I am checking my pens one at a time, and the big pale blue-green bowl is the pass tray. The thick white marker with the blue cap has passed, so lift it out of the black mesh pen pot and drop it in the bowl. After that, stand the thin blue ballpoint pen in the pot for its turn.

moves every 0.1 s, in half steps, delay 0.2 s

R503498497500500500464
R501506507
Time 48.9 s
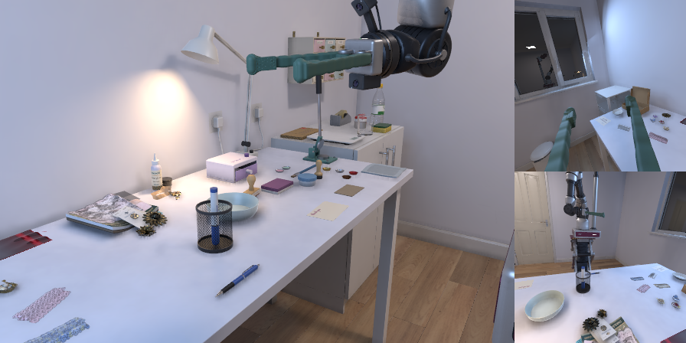C516 R501503390414507450449497586096e572415400

R497516524501502499500
R490530549503508495500
R484546573505516488500
R481556587508524482500
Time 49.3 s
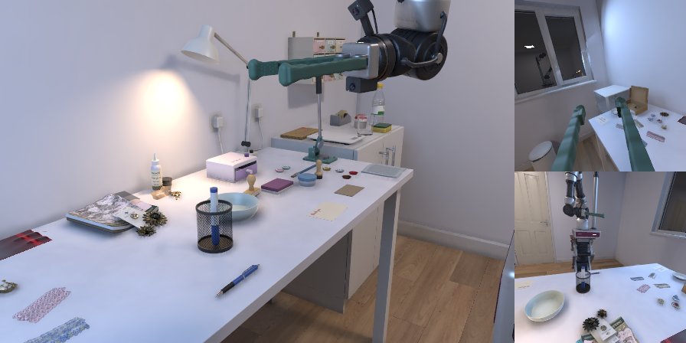C516 R500505394413508451450497587060e571417401

R481560590510530478500
R480564592509532474500
R479564591509532474500
R478564592506532473500
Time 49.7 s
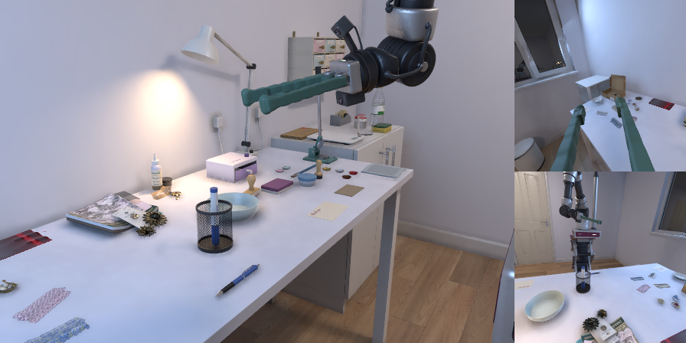C516 R496518413408523468466498594060e569421405

R479564591503532473500
R481564590503534473500
R481564590503534473500
R479566588502534472500
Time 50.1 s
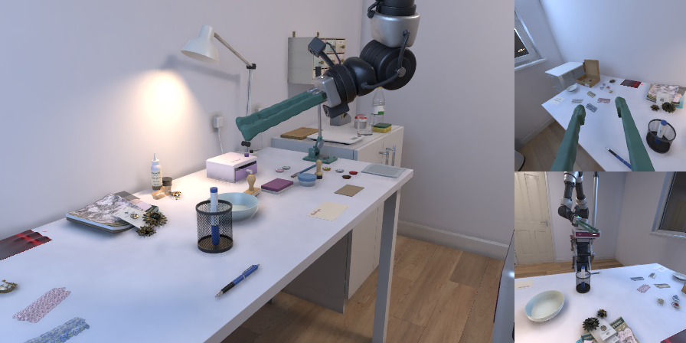C516 R491532433409541489488500599060e564424406

R481568587500532473500
R479570585497534473500
R478572584497534473500
R478574578496532474500
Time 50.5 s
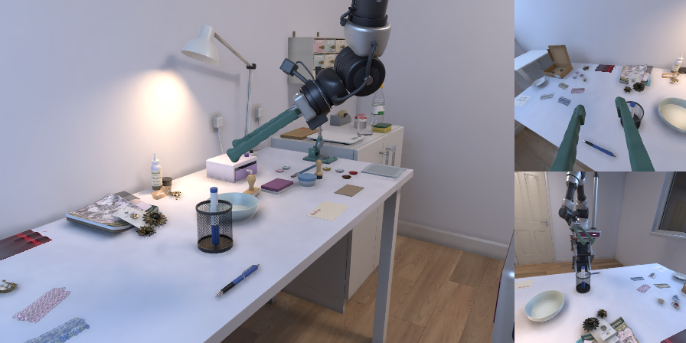C516 R485548455421560511514500599060e555431407

R479576570494528478500
R481570554497522484500
R487552530500512492500
R494528511
